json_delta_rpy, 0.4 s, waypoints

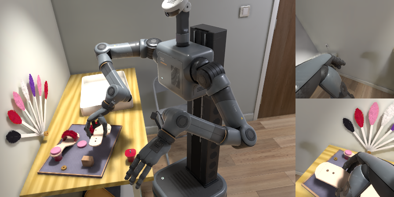R 560 5 127, 20 34 -92, 86 -51 0, 49, tips 16 11 124, 26 75 125, 6 78 124, -13 42 57. L 511 373 192, 31 -19 -93, -88 -44 -20, 96, tips 17 13 122, 29 -106 123, 6 -107 125, -18 -107 121. Base. Camera 737 921 815, -39 -77 -50, -87 49 -8

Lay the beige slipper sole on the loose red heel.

{"right": {"position": {"x": -73.6, "y": 35.9, "z": -12.0}, "rotation": {"roll": 0.0, "pitch": 0.6, "yaw": 2.8}, "grip": 0.36, "thumb": {"thumb_x": 2.8, "thumb_y": 26.0, "thumb_z": -4.1}, "index": {"index_x": -0.9, "index_y": -13.7, "index_z": -2.8}, "middle": {"middle_x": 0.0, "middle_y": -11.6, "middle_z": -3.0}, "ring": {"ring_x": 0.2, "ring_y": -0.7, "ring_z": 0.4}}, "left": {"position": {"x": 15.3, "y": -29.3, "z": -20.9}, "rotation": {"roll": 9.3, "pitch": 0.5, "yaw": -12.8}, "index": {"index_x": 0.0, "index_y": 0.1, "index_z": 0.0}, "middle": {"middle_x": 0.0, "middle_y": 0.1, "middle_z": 0.0}}}
